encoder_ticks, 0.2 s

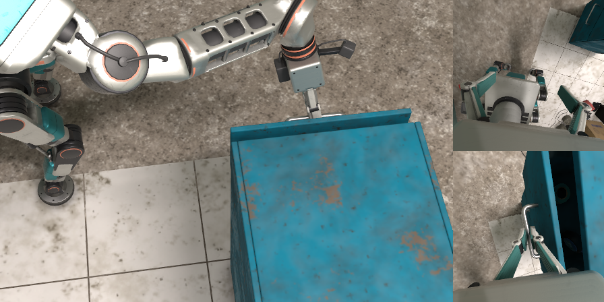R joints 61 26 -49 58 58 -92 54, 728 -410 88, 19 -26 -95, -9 -97 24, 9. L joints 106 -1 -99 117 116 -98 148, 338 -59 307, 0 0 -100, 0 -100 0, 144. Torso joints 172. Camera 383 -1166 1363, 11 49 -87, 98 -21 0
2740,2349,1496,2704,2706,996,2658,9,3253,2031,919,3374,3371,936,3733,144,172

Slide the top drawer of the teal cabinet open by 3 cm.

2739,2349,1496,2706,2706,994,2661,29,3253,2032,919,3375,3371,936,3733,144,172
